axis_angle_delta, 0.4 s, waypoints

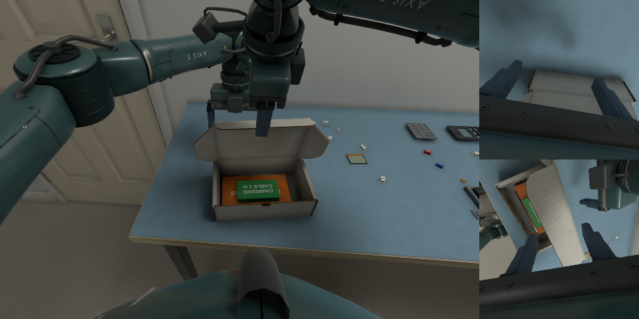R 439 -10 239, 27 1 -96, 96 1 28, 66. L 553 48 94, -17 1 -98, 2 -100 -2, 105. Base. Head 4 46. Camera 110 5 460, 69 5 -72, 7 -100 0

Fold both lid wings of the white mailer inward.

right position: 0.8 -3.4 1.6; rotation: 0.40 0.57 -0.71 17.6; gripper: 10.0
left position: -0.5 7.0 3.6; rotation: -0.96 -0.16 -0.24 11.5
base: 0.0 0.0 0.0
